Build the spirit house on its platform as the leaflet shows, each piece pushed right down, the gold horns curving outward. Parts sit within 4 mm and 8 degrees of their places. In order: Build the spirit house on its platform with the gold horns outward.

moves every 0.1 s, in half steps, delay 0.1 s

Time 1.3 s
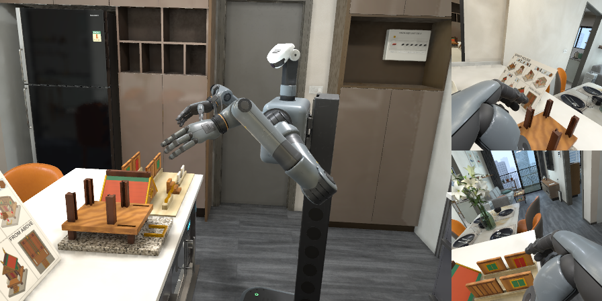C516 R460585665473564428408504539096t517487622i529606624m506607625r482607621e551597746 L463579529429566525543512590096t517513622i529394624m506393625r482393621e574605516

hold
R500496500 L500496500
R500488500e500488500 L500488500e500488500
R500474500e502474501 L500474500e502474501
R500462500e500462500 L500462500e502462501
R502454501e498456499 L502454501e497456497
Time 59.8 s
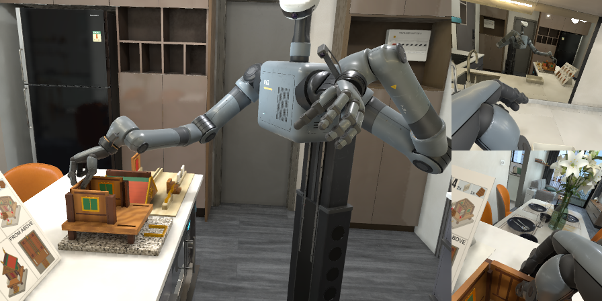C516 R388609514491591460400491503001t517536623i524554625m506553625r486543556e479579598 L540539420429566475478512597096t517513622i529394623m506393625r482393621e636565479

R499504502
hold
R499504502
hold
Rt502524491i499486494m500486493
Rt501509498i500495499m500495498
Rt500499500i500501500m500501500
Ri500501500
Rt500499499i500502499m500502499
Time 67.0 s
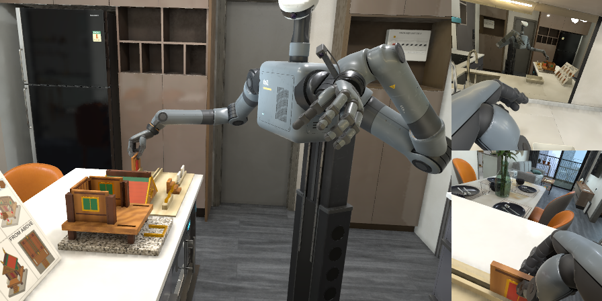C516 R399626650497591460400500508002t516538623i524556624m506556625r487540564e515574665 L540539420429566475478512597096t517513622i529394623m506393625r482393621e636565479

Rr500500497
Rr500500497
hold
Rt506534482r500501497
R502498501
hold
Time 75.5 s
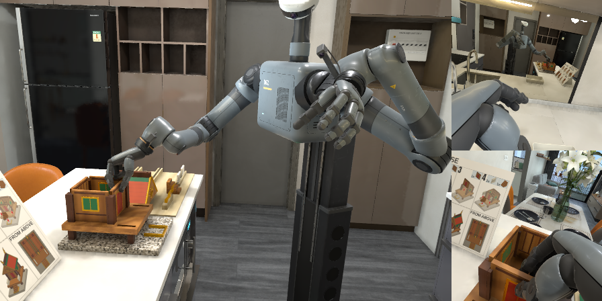C516 R419609512494591460400495503005t517535624i524558625m506556625r486543556e481582614 L540539420429566475478512597096t517513622i529394623m506393625r482393621e636565479

Rt500499500i500503500m500503500
Rt500492499i501508500m500508500r500498504
Rt500485499i501513500m500513500r500499505
Rt500488500i501510500m500511500r500499505
Rr500499506
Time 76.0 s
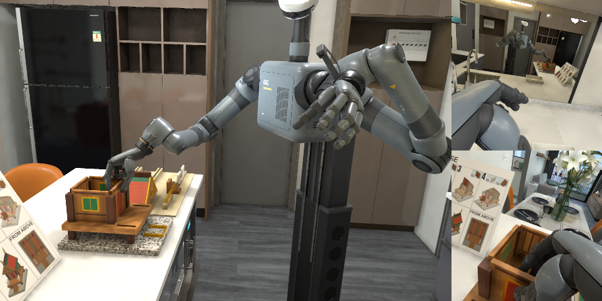C516 R419610513494592460400495503022t517527623i525567625m506566625r487542559e481583614 L540539420429566475478512597096t517513622i529394623m506393625r482393621e636565479

Rt500499500
Rr500499504
hold
Rr500500502
Rr500500502
R500502500
R500498500r500500502
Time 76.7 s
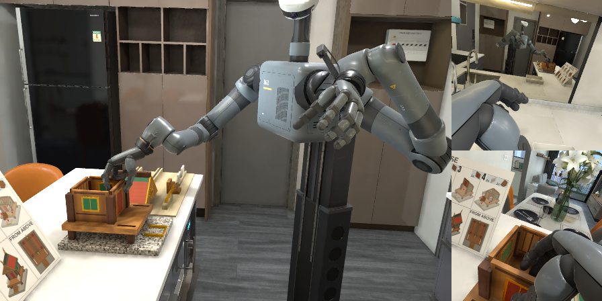C516 R419609512494592460400495503034t517521623i526572625m506572625r487540566e481582614 L540539420429566475478512597096t517513622i529394623m506393625r482393621e636565479

R500488500
R501472502501500498500
R502454509502500499500r500500499
R507450531506500500500e487484521
R517460562513500500500e493486544
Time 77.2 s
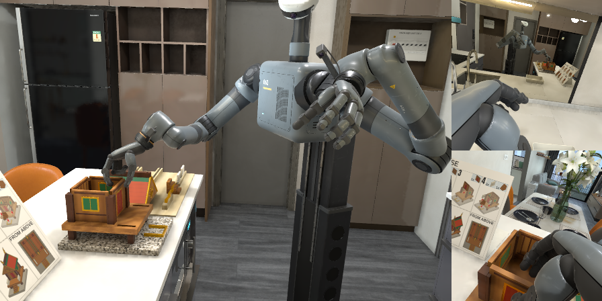C516 R419604513495592461400496503034t517521623i526572625m506572625r487540568e480581614 L540539420429566475478512597096t517513622i529394623m506393625r482393621e636565479

R525480585517502499500e504492557
R527502596520502498500e513496567
R529516599522500496500
R529520599522502496500
R529522599521502498500
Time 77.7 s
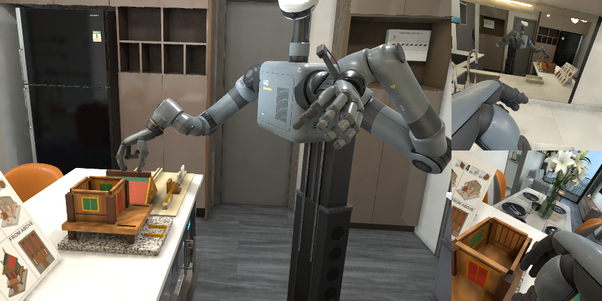C516 R425600536495597476400496503034t517521623i526572625m506572625r487540567e482579629 L540539420429566475478512597096t517513622i529394623m506393625r482393621e636565479

R528522600521502498500
R528520600522502496500e531478572
R528522600522502496500e531472570
R527522598522500496500e536470569
R527520598521500498500e539468566
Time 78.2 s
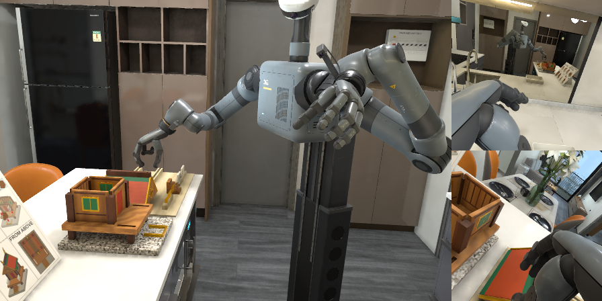C516 R433605563497600495400497505034t517521623i526572625m506572625r487540567e491575649 L540539420429566475478512597096t517513622i529394623m506393625r482393621e636565479

R527520596521502498500e541462565
R529520597521502498500
R529520599521502498500
R529522599522502496500
R527522598522502496500
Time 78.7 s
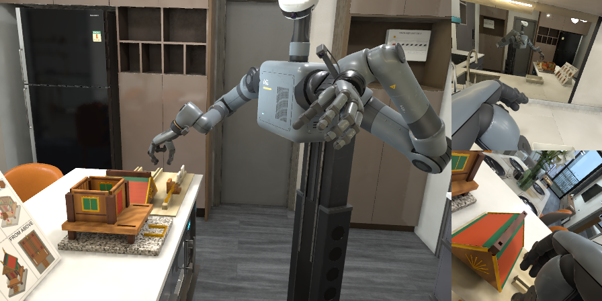C516 R441611591499599514400498505034t517521623i526572625m506572625r487540567e503564667 L540539420429566475478512597096t517513622i529394623m506393625r482393621e636564479

R527522598521502498500e539430545
R525524595520502498500
R526526594520502498500
R522538580517502499500
R516556557513502500500
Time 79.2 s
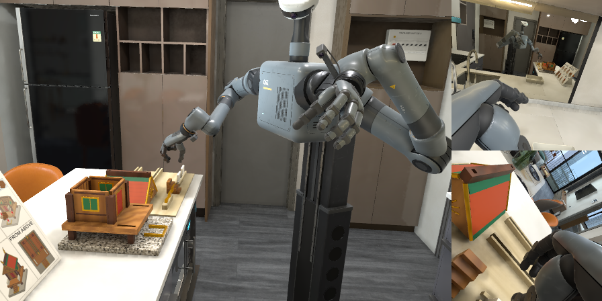C516 R449617618502594533400500507034t517521623i526572625m506572625r487540567e514546678 L540539420429566475478512597096t517513622i529394623m506393625r482393621e636565479

R509558534509500498500
R504544516504500499500
R501526504
R500512500
hold
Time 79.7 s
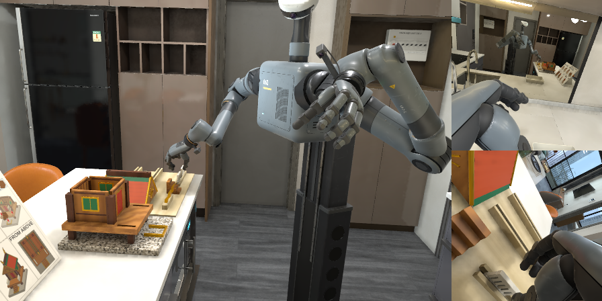C516 R451629627502592539400500507034t517521623i526572625m506572625r487540567e517548678 L540539420429566475478512597096t517513622i529394623m506393625r482393621e636565479

hold
hold
R501512498t500504500i500495500m500495500
R503526497e497516495
R503530497t500504500i500495500m500495500
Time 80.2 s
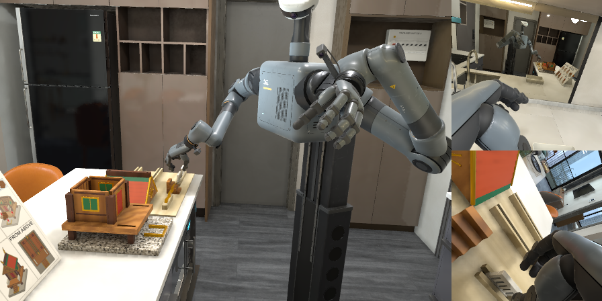C516 R451631627502592539400500507032t517522623i526571625m506571625r487540567e518550678 L540539420429566475478512597096t517513622i529394623m506393625r482393621e636565479

R501528496t500503500i500495500m500495500
R502518499t499503500i500495500m500495500
R500506500t499503500i500495500m500495500
Rt500504500i500495500m500495500
Rt500504500i500495500m500495500
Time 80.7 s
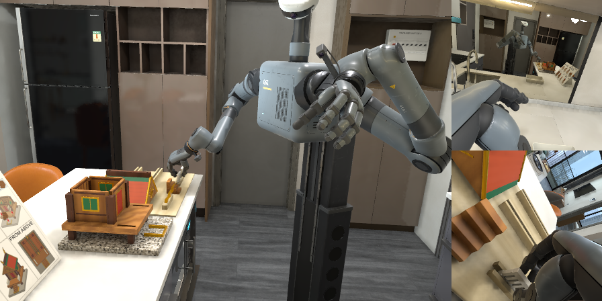C516 R452636626502592539400500507018t517528623i525562625m506562625r487540567e518554677 L540539420429566475478512597096t517513622i529394623m506393625r482393621e636565479

Rt500504500i499495500m500495500
Rt500504500i499494500m500495500
Rt500504500i499494500m500495500
Rt500504500i500496500m500495500
Rt501512496i499493497m500494497r500500499
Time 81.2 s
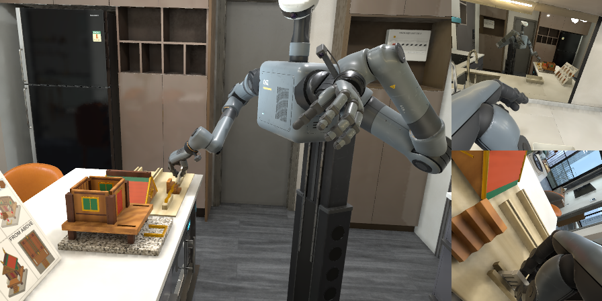C516 R452636626502592539400500507006t517533624i524555625m506555625r487540567e518554677 L540539420429566475478512597096t517513622i529394623m506393625r482393621e636565479

Rt503525490i499487494m500489493r500500497
Rt505534483i499482491m500484490
Rr500500497
Rt505533484i498481491m500483490r500500497
Rr500500497
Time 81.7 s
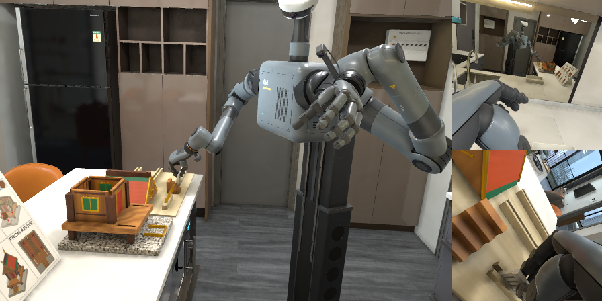C516 R452636626502592539400500507002t516536623i524554625m506554625r487540564e518554677 L540539420429566475478512597096t517513622i529394623m506393625r482393621e636565479

R502496501r500500497
R502486501
R501472498r500501497
R500452487501496498500
R498438472501492498500
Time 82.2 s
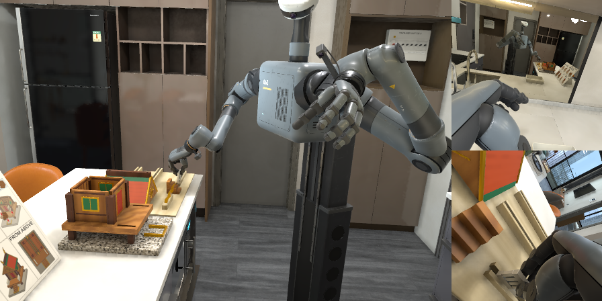C516 R452633626502592539400499507002t516536623i524554625m506554625r487541559e517552677 L540539420429566475478512597096t517513622i529394623m506393625r482393621e636565479

R493440446500482500500r500501498
R487452419500472500500
R485464404501468498500e458536475
R484470399501466498500
R484470399500466500500
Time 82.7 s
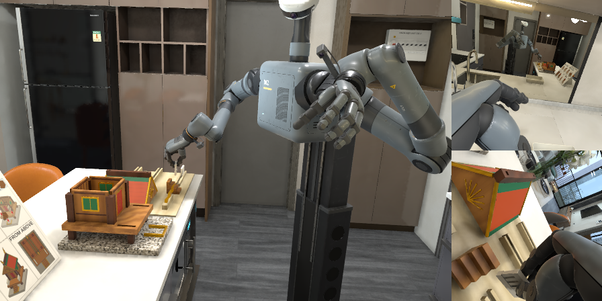C516 R449620610496592539401501487002t516536623i524554625m506554625r487542556e511552675 L540539420429566475478512597096t517513622i529394623m506393625r482393621e636565479

R486470400500466500500
R488472400501466498500
R488472400501466498500
R486472400500466500500
R484472401500466500500e446518444
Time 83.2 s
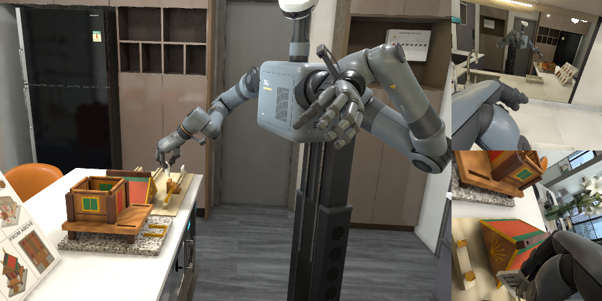C516 R445612582484591537410502456002t516536623i524554625m506554625r487542556e497565663 L540539420429566475477512597096t517513622i529394623m506393625r482393621e636565479

R484470401498466499500
R486470402499466498500
R488472400501466498500
R486470400500466500500
R486470402500466500500
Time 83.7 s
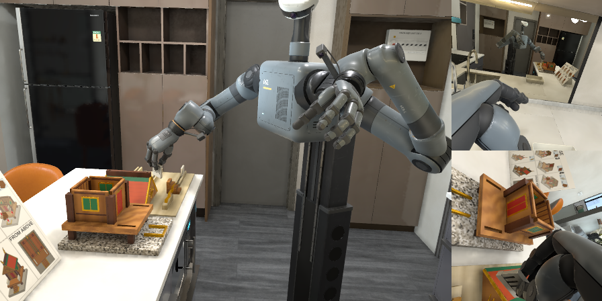C516 R440604554474591531428503430002t516536623i524554625m506554625r487542556e483569645 L540539420429566475478512597096t517513622i529394623m506393625r482393621e636564479

R486470402498464499500
R486472402499464498500
R486472402501466498500
R486470402500466500500
R486472402498466499500e468472432
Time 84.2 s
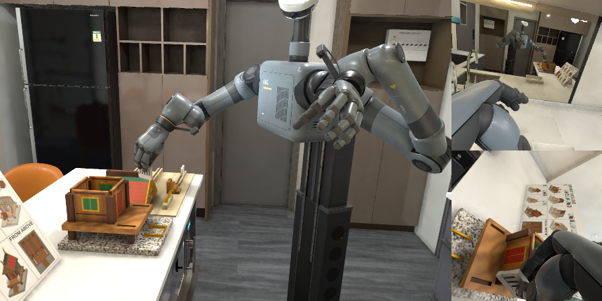C516 R436596527466591522455505411002t516536623i524554625m506554625r487542556e472567626 L540539420429566475477512597096t517513622i529394623m506393625r482393621e636564479

R483478403498466499500
R485490406498466499500
R487518412498470499500
R487546425500474500500
R490568451500482500500
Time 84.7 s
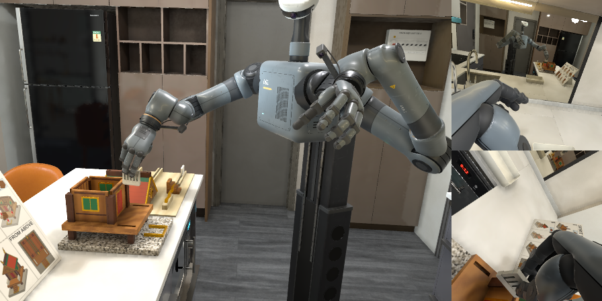C516 R432593500461592511485505401002t516536623i524554625m506554625r487542556e465561606 L540539420429566475477512597096t517513622i529394623m506393625r482393621e636564479

R493582475498490499500
R498586493
R499580502
R499560504
R499540502
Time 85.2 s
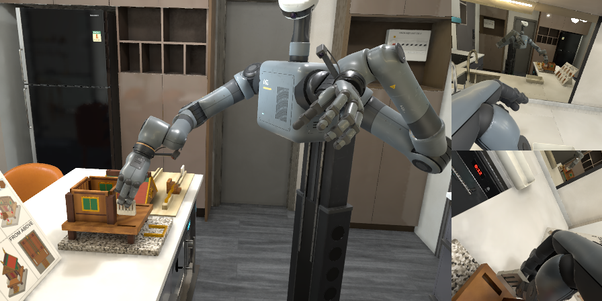C516 R430613492461592507494505400002t516536623i524554625m506554625r487542556e469567600 L540539420429566475478512597096t517513622i529394623m506393625r482393621e636564479

R500520500
hold
hold
hold
hold
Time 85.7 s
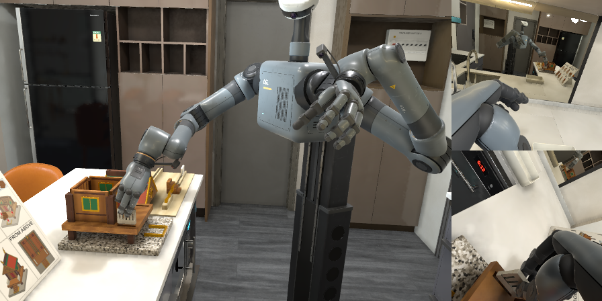C516 R430619492461592507494505400002t516536623i524554625m506554625r487542556e471569600 L540539420429566475478512597096t517513622i529394624m506393625r482393621e636564479

R499500502498500499500
R500500500496498499500
R498500499
R498500499496498499500
R500502500
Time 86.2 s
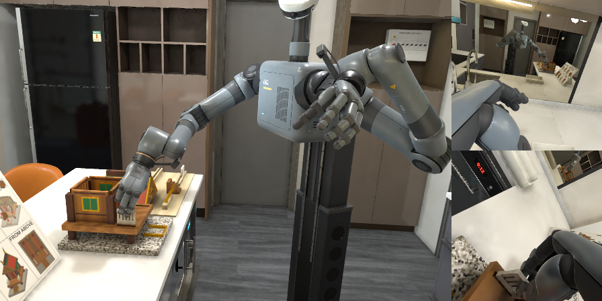C516 R430619492461592505495503400002t516536623i524554625m506554625r487542556e471569600 L540539420429566475478512597096t517513622i529394623m506393625r482393621e636564479

R499506502
R500508500
R500510500
R500508500
R500508500
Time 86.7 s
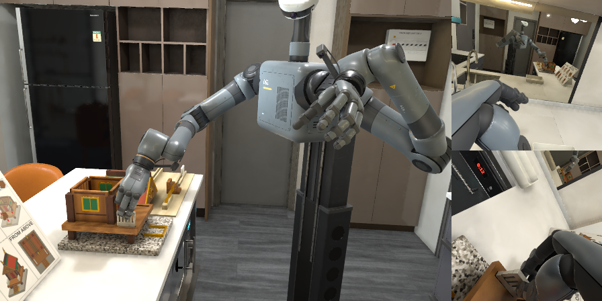C516 R430621492461592504495502400002t516536623i524554625m506554625r487542556e471570601 L540539420429566475478512597096t517513622i529394623m506393625r482393621e636564479

hold
hold
hold
R499508502
R499514502501498498500
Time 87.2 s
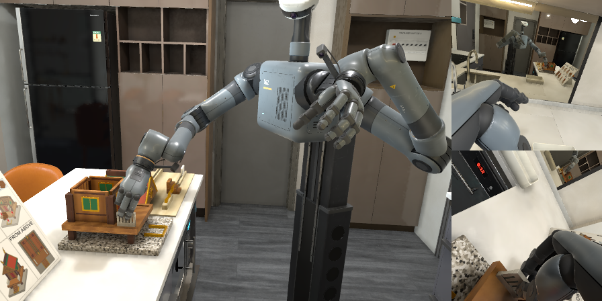C516 R430621492461592504495502400002t516536623i524554625m506554624r487542556e471570600 L540539420429566475478512597096t517513622i529394623m506393625r482393621e636564479

R501518502
R501520502502498499500
R501522502503498497500
R501520502t507532484i498480490r500501500
R501520504
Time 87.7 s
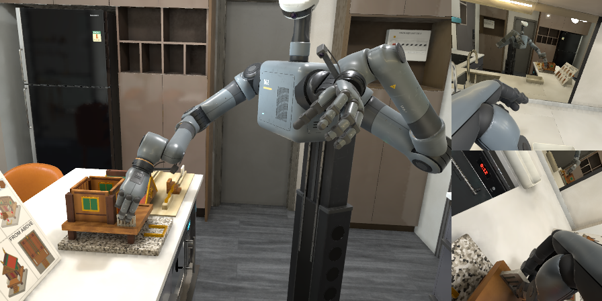C516 R430623492462592503497503400002t516536623i524554625m506554624r487542556e472570600 L540539420429566475478512597096t517513622i529394623m506393625r482393621e636564479

hold
R501514504
R501508504
R501502502
R501498502
hold
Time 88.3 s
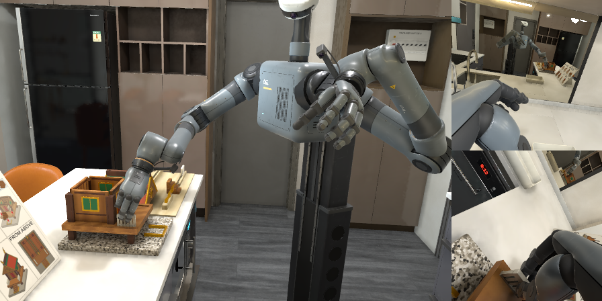C516 R430623492463593504497503400002t517536623i524554625m506553624r486543556e471570600 L540539420429566475478512597096t517513622i529394623m506393625r482393621e636565479

R501498502
hold
hold
Rt503517494i499489496m500491496
Rt499500500i500499500m500499500
Rt500499500i500501500m500501500
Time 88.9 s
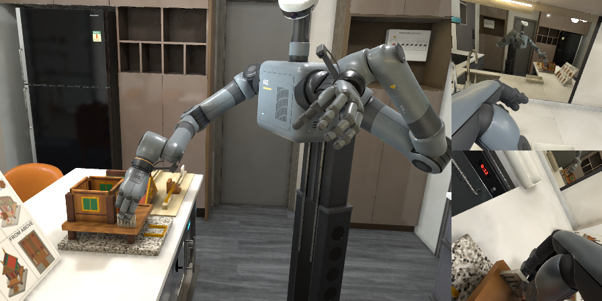C516 R430623492463593504497503400002t517535623i524554625m506554624r486543556e471570600 L540539420429566475478512597096t517513622i529394623m506393625r482393621e636564479

Rt500499500i500501500m500501500
Rt500499499i500502499m500502499
Rt500498499i500502499m500503499
Rt500492500i501513500m500511499r500499504
Rt500488501i501515500m500515500r500499505
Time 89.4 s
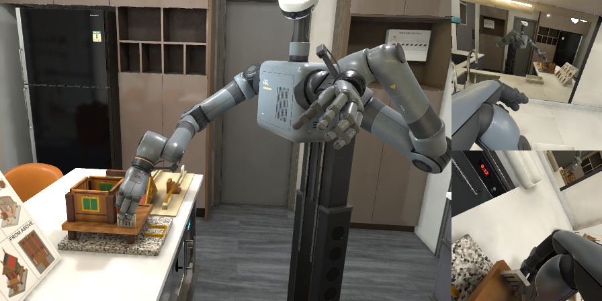C516 R430623493463593504497503400008t517532623i524557625m506557624r486543556e471570600 L540539420429566475478512597096t517513622i529394623m506393625r482393621e636564479

Rr500499505
Rt500496501r500499505
Rt500499500r500499505
Rr500499504
hold
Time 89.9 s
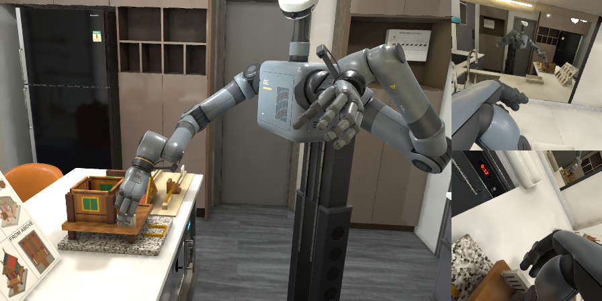C516 R430623493463593504497503400034t517521624i526572625m506571624r487541564e471570600 L540539420429566475478512597096t517513622i529394623m506393625r482393621e636564479

hold
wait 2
R502494501
R502486501
R501470504
R501452511500502500500
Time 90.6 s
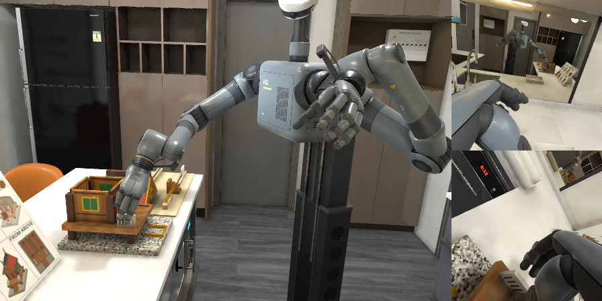C516 R431621493463593504497503400034t517522623i526572625m506572624r487540566e471570601 L540539420429566475478512597096t517513622i529394623m506393625r482393621e636564479

R503444532500510500500
R508452563500520500500e494494561
R513468589500526500500
R515488603500530500500
R515502609500532500500
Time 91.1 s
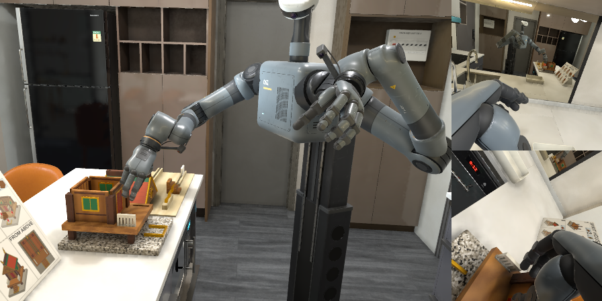C516 R433609508464593509482503402034t517522623i526572625m506572624r487540566e470568613 L540539420429566475478512597096t517513622i529394623m506393625r482393621e636565479

R515506609502532501500
R514506607502532501500
R514506605502534501500
R516506607502534501500
R515506609502532501500e541490579
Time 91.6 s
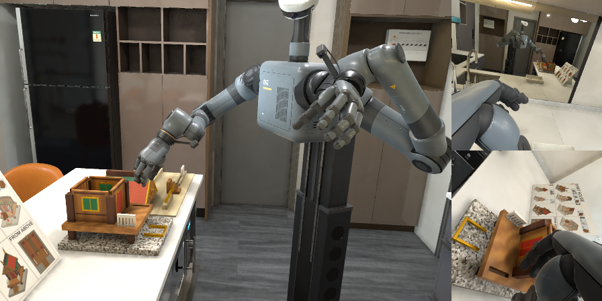C516 R437610537467592520453502412034t517522623i526572625m506572624r487540566e479572636 L540539420429566475478512597096t517513622i529394623m506393625r482393621e636565479

R513504610500532500500e543482578
R513506608500534500500e548480575
R514506607502534501500e548474569
R513506608502534501500
R513506608502532501500
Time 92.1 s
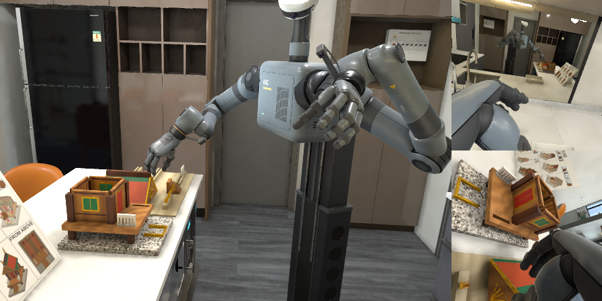C516 R441611567474592528429502430034t517522623i526572625m506572624r487540566e491567657 L540539420429566475478512597096t517513622i529394623m506393625r482393621e636565479

R515504609502532501500
R516504607502532501500
R514504607502532501500
R511506608501532502500e546422543
R513506608501534502500
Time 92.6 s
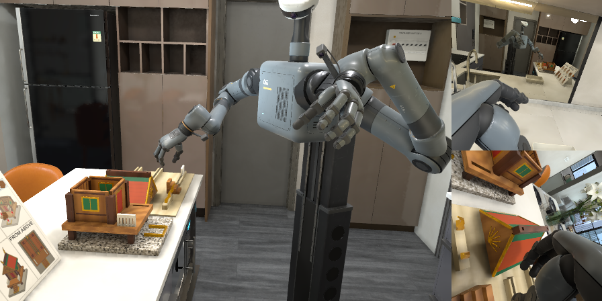C516 R446612597483592535411501454034t517522623i526572625m506572624r487540566e506553673 L540539420429566475478512597096t517513622i529394623m506393625r482393621e636565479

R514504607500532500500
R514504607500532500500
R514504607502532501500
R515504609502532501500
R515512609502532501500
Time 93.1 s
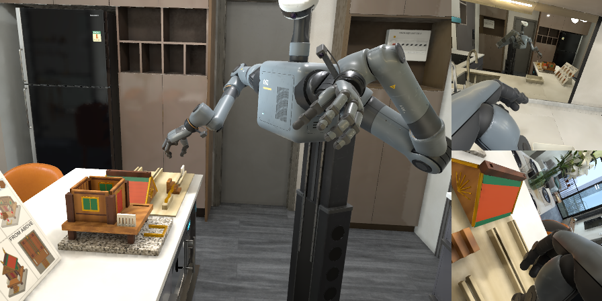C516 R450613626494592538401500483034t517522623i526572625m506572624r487540566e520531681 L540539420429566475478512597096t517513622i529394623m506393625r482393621e636565479

R514524605502530501500e580534505
R509542586502526501500e565548501
R507560559502518501500e528544496
R503562530502510501500e501530496
R498548512
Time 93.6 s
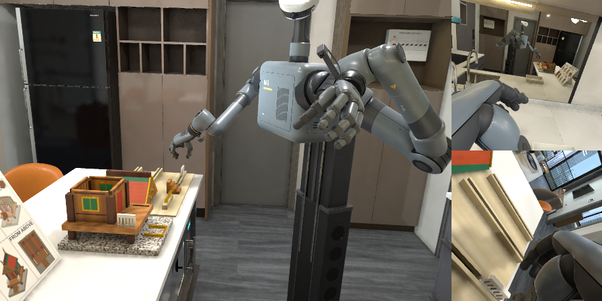C516 R453624648502592539400500506034t517522623i526572625m506572624r487540566e538540683 L540539420429566475478512597096t517513622i529394623m506393625r482393621e636565479

R499528502
R502512501
R502502501
hold
hold
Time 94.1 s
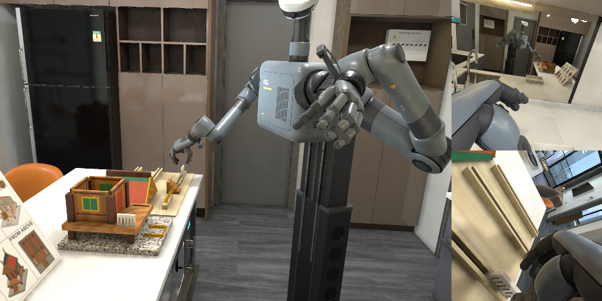C516 R453629649502592539400499506034t517522623i526572625m506572624r487540566e537543682 L540539420429566475478512597096t517513622i529394623m506393625r482393621e636564479

R500506500t500505500i500495500m500496500
R500516500
R501524498498502499500i500495500m500496500
R501528498t500504500i500495500m500496500
R502528499i500495500m500496500
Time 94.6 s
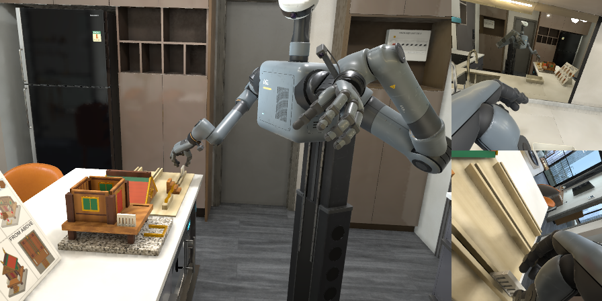C516 R453633649503592539400500507024t517526623i525567625m506567624r487540566e537546681 L540539420429566475478512597096t517513622i529394623m506393625r482393621e636564479

R501520498t500504500i500495500m500496500
Rt500504500i500495500m500496500
R500504500t500504500i500495500m500496500
Rt500504500i499495500m500496500
Rt500504500i499495500m500496500
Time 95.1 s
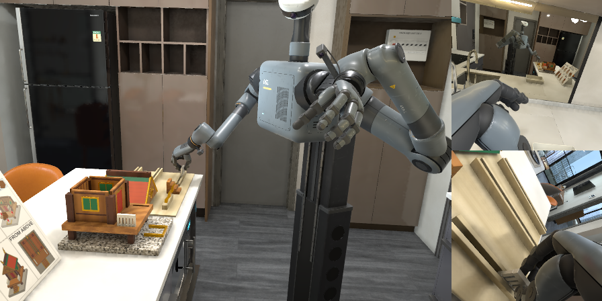C516 R453637649503592539400500507011t517532623i525559625m506561624r487540566e537549681 L540539420429566475478512597096t517513622i529394623m506393625r482393621e636564479

Rt500504500i499494500m500496500
Rt500502500i500499499m500495500
Rt500499500m500495500
Rt500502499i500498499m500500499
Rt502516495i499491498m500496497r500500499
